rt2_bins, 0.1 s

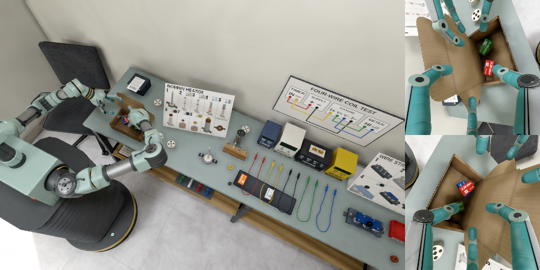R 545 -143 169, 30 54 -79, 95 -8 31, 58, tips 0 -37 147, 32 18 147, -32 19 147. L 547 -19 203, 37 -50 -79, -93 -19 -31, 84, tips 0 50 147, 43 -25 146, -43 -25 147. Base. Camera 7 -792 1442, 43 16 -89, 44 -90 5

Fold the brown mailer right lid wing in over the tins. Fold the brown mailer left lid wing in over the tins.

0 129 122 133 128 128 129 151 128 128 128 128 128 128 128 128 128 128 128 128 128 128 128 105 128 128 128 128 128 128 128 128 128 128 128 128
